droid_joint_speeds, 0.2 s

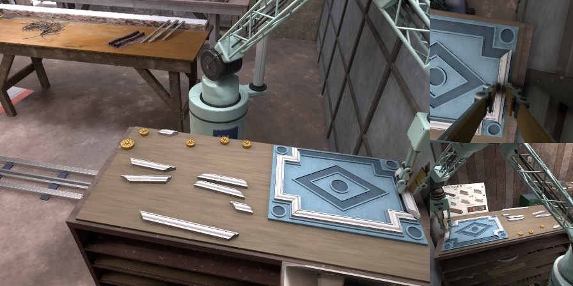R joints -27 39 87 0 54 -127, 793 380 70, 0 0 -100, 44 90 0, 24. Torso joints 24. Base. Camera 1277 -378 786, -74 21 -64, 26 96 1

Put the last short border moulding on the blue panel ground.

[0.00, 0.02, 0.02, 0.00, -0.04, 0.00, 0.91, 0.000, 0.000, 0.000, 0.00]
